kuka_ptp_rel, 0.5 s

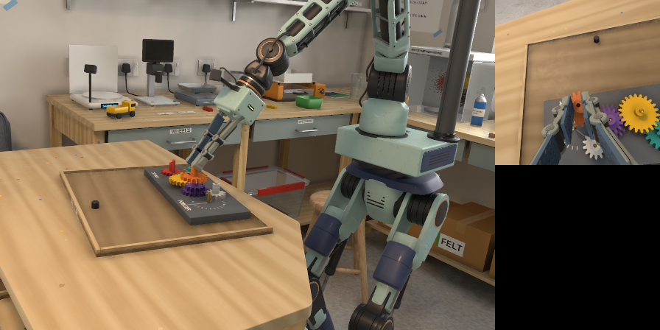R joints -23 31 -34 112 -109 -10 -57, 647 -72 124, 60 -13 -79, -20 -98 1, 15. Torso joints 327. Camera 1342 764 441, -68 -67 -28, -72 69 8

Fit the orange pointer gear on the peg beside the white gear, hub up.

PTP_REL {A1 3.63, A2 -2.53, A3 8.79, A4 3.93, A5 5.71, A6 6.34, A7 -6.97}
GRIP(0.0)
